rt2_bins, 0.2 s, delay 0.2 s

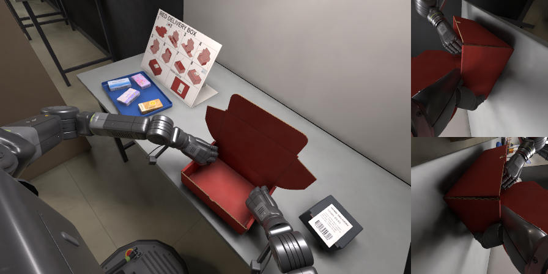R 488 -141 26, 69 -5 -72, 8 100 0, 4, tips 14 37 123, 20 55 123, 4 56 125, -12 58 121, -27 58 109. L 487 109 30, 68 2 -74, -2 100 1, 4, tips 15 -39 123, 21 -57 123, 5 -57 124, -13 -58 120, -28 -60 109. Base. Camera 148 -109 635, 52 36 -78, 68 -73 11

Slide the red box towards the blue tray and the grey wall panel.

0 131 127 128 128 128 128 255 128 128 128 128 128 128 128 128 128 128 128 128 128 128 128 134 127 128 128 128 127 255 128 128 128 128 128 128 128 128 128 128 128 128 128 128 128 128 128 128
